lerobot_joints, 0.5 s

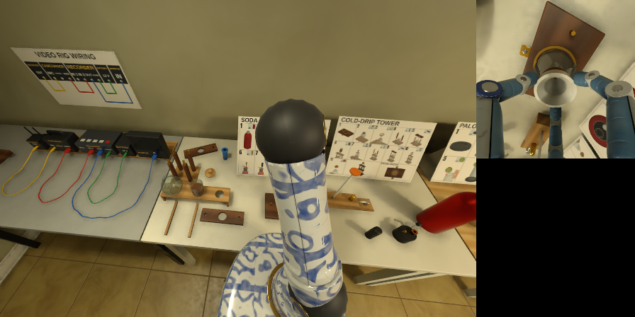R joints -44 29 -56 133 42 37 -39, 385 -27 933, 1 0 -100, 100 -9 0, 54, tips 0 -35 146, 29 17 146, -31 18 146. Torso joints 582. Base. Camera 16 158 1601, 63 6 -77, 10 -100 0
{"j1.pos": -43.8, "j2.pos": 28.8, "j3.pos": -55.6, "j4.pos": 133.4, "j5.pos": 42.0, "j6.pos": 36.7, "j7.pos": -38.7, "grip.pos": 38, "thumb_x.pos": 0.0, "thumb_y.pos": -34.7, "thumb_z.pos": 146.0, "index_x.pos": 29.3, "index_y.pos": 17.3, "index_z.pos": 146.2, "middle_x.pos": -30.7, "middle_y.pos": 18.0, "middle_z.pos": 146.5, "t1.pos": 581.8, "forward.pos": 0.0, "left.pos": 0.0, "turn_left.pos": 0.0}

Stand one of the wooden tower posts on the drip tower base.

{"j1.pos": -43.8, "j2.pos": 28.8, "j3.pos": -55.5, "j4.pos": 133.5, "j5.pos": 42.1, "j6.pos": 36.6, "j7.pos": -38.7, "grip.pos": 52, "thumb_x.pos": 0.0, "thumb_y.pos": -43.8, "thumb_z.pos": 146.0, "index_x.pos": 39.0, "index_y.pos": 22.7, "index_z.pos": 146.2, "middle_x.pos": -39.4, "middle_y.pos": 22.4, "middle_z.pos": 146.5, "t1.pos": 581.7, "forward.pos": 0.3, "left.pos": 0.0, "turn_left.pos": 0.0}
